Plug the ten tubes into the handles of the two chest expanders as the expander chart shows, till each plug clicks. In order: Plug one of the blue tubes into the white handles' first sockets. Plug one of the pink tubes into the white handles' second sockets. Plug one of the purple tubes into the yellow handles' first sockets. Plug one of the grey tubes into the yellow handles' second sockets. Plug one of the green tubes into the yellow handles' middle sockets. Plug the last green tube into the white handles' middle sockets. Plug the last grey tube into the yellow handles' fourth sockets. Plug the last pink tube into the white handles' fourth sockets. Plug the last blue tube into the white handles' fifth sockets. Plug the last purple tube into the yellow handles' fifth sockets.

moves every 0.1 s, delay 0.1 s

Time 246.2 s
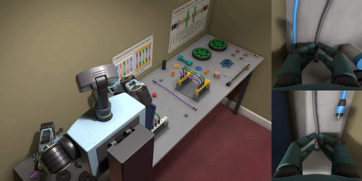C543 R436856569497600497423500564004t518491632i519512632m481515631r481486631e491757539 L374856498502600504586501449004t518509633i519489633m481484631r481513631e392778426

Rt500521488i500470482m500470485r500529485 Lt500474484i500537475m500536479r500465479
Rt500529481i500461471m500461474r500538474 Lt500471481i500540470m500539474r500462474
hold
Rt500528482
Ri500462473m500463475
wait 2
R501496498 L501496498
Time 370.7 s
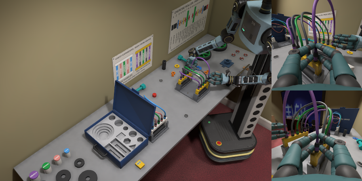C543 R607826664477496403403492524001t518493632i519511631m481512631r481488630e677780707 L637826635401495512512499599000t519505631i519489632m481485631r481509631e724777582

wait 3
R500504500
Rt500528482i500461472m500463475 L500504500t500474483i500540471m500539474r500463473
R500503500501500500500t500519488i500470482m500472484r500527484 L500503500500500499500t500483489i500530481m500531483r500472482
R500501500t500501496i500491494m500491495r500508496 L501501500t500501497i500509494m500512495r500493495
R500501500500500500500t500488499i500507499m500506500r500494500 L501500500500500500500t500514500i500493499m500497500r500509500
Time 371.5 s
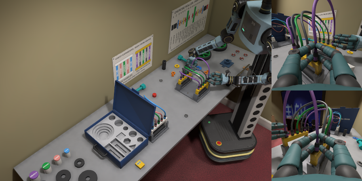C543 R607826664477496403403492524002t518493632i519511632m481512631r481488630e677780707 L637826635401495512512499599000t519505631i519489632m481485631r481509631e724777583

R501500500t500487500i500510500m500508501r500492501 Lt500515501i500490499m500495500r500511500
Rt500487501i500511501m500508501r500492501 L501499500t500515501i500488500m500495499r500511500
R501498501t500495501i500507501r500495501 Lt500505500i500494500m500496499r500506500
R502498504i500502500m500502500r500498500 L506498498m500499500r500502500
R503497510t500502500 L512498497t500498500
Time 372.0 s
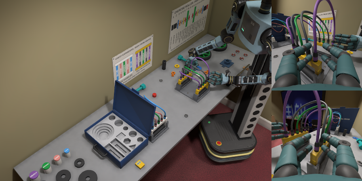C543 R607826665477496403403492524026t518478632i519521631m481521631r481479631e678780707 L637826635401495512512499599026t519522631i519479631m481479631r481521631e724777582

R506495518i500499500m500499500r500501500 L520495497
R507491524 L526492496
R509484527 L529484496
R508475526 L529475496
R507464522 L524464496500499501500
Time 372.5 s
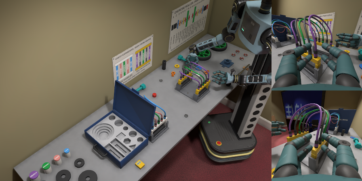C543 R609822674476497403403492524024t518480631i519520631m481520631r481480631e681779711 L647822634401496512512499599025t519520631i519479631m481480631r481521631e731775580

R505455516 L519456496
R504453511 L513454497
R503456508 L510457497
R502466505 L506467498
R502477503 L504477498
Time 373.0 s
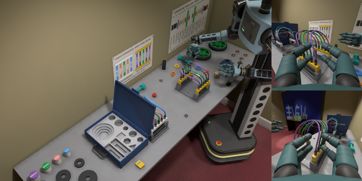C543 R611804681476497403403492524024t518480631i519520631m481520631r481480631e692778716 L654804633401496512512499599024t519520631i519479631m481480631r481521631e744766574

R501488501 L502488499
hold
hold
hold
L500500499
hold
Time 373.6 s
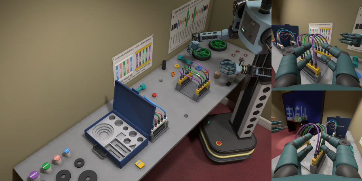C543 R611800681477496403403492524024t518480631i519520631m481520631r481480631e694777717 L654799633401495512512499599024t519520631i519479631m481480631r481521631e747764572

hold
R499500499
hold
hold
hold
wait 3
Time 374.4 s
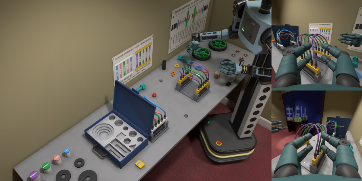C543 R611800681477496403403492524024t518480631i519520631m481520631r481480631e693777716 L654800633401495512512499599024t519520631i519479631m481480631r481521631e747764572

hold
hold
hold
hold
hold
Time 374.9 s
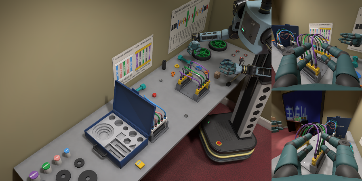C543 R611800681477496403403492524024t518480631i519520631m481520631r481480631e693777716 L654800633401495512512499599024t519520631i519479631m481480631r481521631e747764572

done
